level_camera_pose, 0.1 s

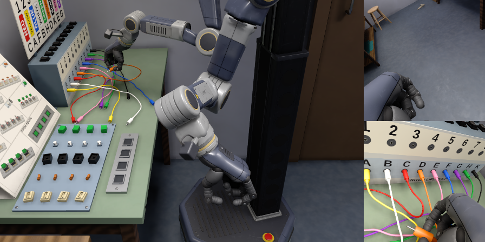R -298 651 1263, -8 97 -21, -75 8 66, 2, tips 18 35 106, 19 58 107, 6 45 63, -10 42 56, -22 41 51. L 72 576 492, -8 97 -22, -100 -7 6, 10, tips 18 -29 106, 18 -65 107, 6 -43 74, -10 -40 66, -22 -39 59. Base. Camera 1531, -2 58 81, 100 4 0
R426663566492597479425508566002t500500500i500500500m500500500r500500500l500500500 L518644373492597478400493506010t500500500i500500500m500500500r500500500l500500500 B500500500

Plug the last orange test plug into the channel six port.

R424662567490597479428508569000t500506498i501494497r500499500l501499500 Ll500500499
